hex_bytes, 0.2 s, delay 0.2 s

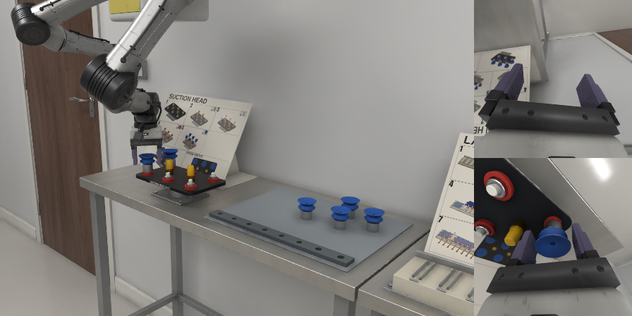R -274 386 1398, 0 100 0, -99 0 -16, 61. L -437 257 1745, 0 100 0, -50 0 86, 94. Base. Camera 489, 0 26 97, 100 -1 0

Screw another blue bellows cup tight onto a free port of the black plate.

7FA7FE8007FD7FD28858D800800800800800800000800800800
